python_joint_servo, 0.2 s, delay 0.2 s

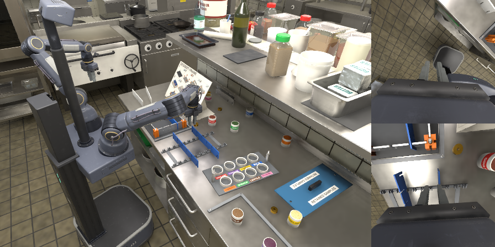R joints 42 50 55 88 -63 74 -47, 517 -293 106, 0 1 -100, 97 -25 0, 21. L joints -19 -18 -39 116 -31 74 6, 260 399 250, 0 0 -100, 30 -96 0, 18. Torso joints 579. Base. Camera -381 -1156 1009, 57 58 -59, 71 -70 0
right.servo_j([0.734, 0.874, 0.962, 1.529, -1.092, 1.294, -0.819])
right.gripper.move(0.021)
left.servo_j([-0.340, -0.309, -0.676, 2.020, -0.541, 1.286, 0.111])
left.gripper.move(0.018)
torso.move(0.579)
base.move(0.000, 0.000, 0.000)

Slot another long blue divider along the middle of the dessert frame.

right.servo_j([0.887, 0.856, 0.977, 1.441, -1.080, 1.307, -1.038])
